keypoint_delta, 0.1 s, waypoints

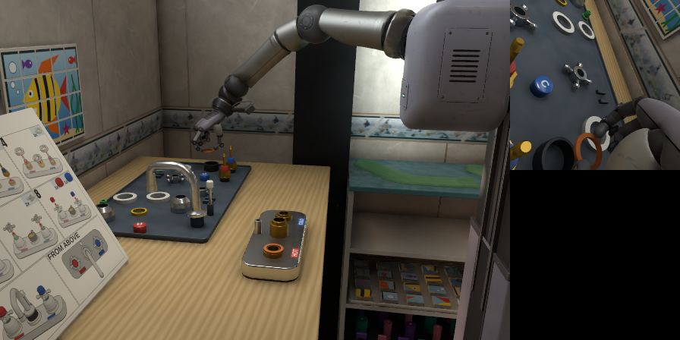R -129 338 1287, 0 100 0, -87 0 -49, 18, tips 14 18 91, 14 59 92, 5 38 53, -8 36 47. Base. Camera 396, 0 29 96, 100 -1 0

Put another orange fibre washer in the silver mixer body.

R502495498486499492513499507t500507498i501492497m500500500r500499501
